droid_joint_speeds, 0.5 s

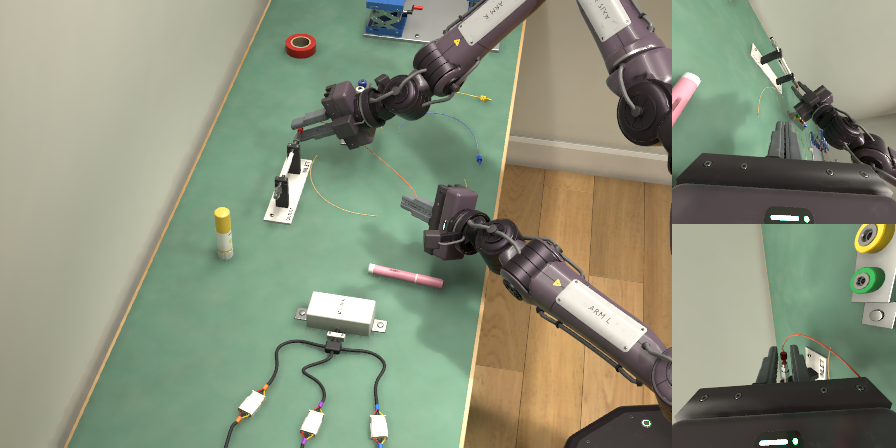R joints 24 120 -73 105 7 -27 38, 391 -729 61, 63 -62 -47, -33 33 -89, 17. L joints 65 -18 -92 71 -9 -10 132, 359 -449 81, 10 -96 -25, -40 -27 88, 0. Torso joints 588. Camera 1205 608 1305, -40 -61 -69, -83 55 0

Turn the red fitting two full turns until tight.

[0.02, 0.03, 0.09, -0.02, -0.24, 0.13, 0.09, 1.00, 0.00, 0.00, 0.00, 0.00, 0.00, 0.00, 0.00, 0.97, 0.000]
